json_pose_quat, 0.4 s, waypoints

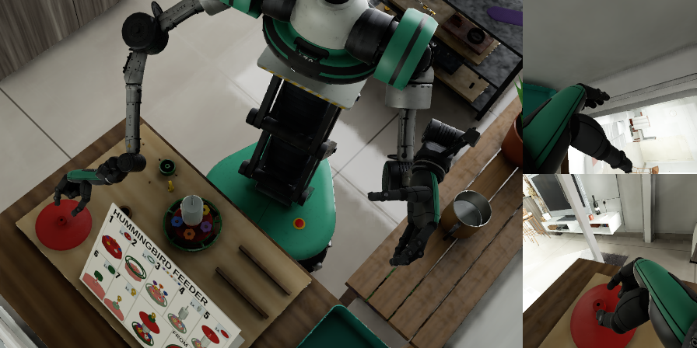R 619 -397 87, 77 -5 -64, -6 -100 0, 23, tips 15 20 124, 15 73 126, 6 43 74, -10 40 66, -22 39 60. L 529 322 673, 83 -55 10, -55 -78 31, 96, tips 15 12 123, 21 -106 124, 4 -106 125, -13 -107 122, -28 -104 102. Base. Camera 1011 224 1628, -43 -13 -89, -47 88 10
{"right": {"position": [0.619, -0.397, 0.087], "rotation": [0.014, 0.904, -0.025, 0.427], "gripper": 0.023, "thumb": [0.015, 0.020, 0.124], "index": [0.015, 0.073, 0.126], "middle": [0.006, 0.043, 0.074], "ring": [-0.010, 0.040, 0.066], "little": [-0.022, 0.039, 0.060]}, "left": {"position": [0.529, 0.322, 0.673], "rotation": [0.322, 0.663, -0.090, 0.670], "gripper": 0.096, "thumb": [0.015, 0.012, 0.123], "index": [0.021, -0.106, 0.124], "middle": [0.004, -0.106, 0.125], "ring": [-0.013, -0.107, 0.122], "little": [-0.028, -0.104, 0.102]}, "base": [0.000, 0.000, 0.000]}

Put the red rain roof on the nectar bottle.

{"right": {"position": [0.644, -0.397, 0.052], "rotation": [0.012, 0.905, -0.028, 0.424], "thumb": [0.015, 0.021, 0.124], "middle": [0.006, 0.043, 0.075], "little": [-0.021, 0.039, 0.060]}, "left": {"position": [0.530, 0.322, 0.673]}}
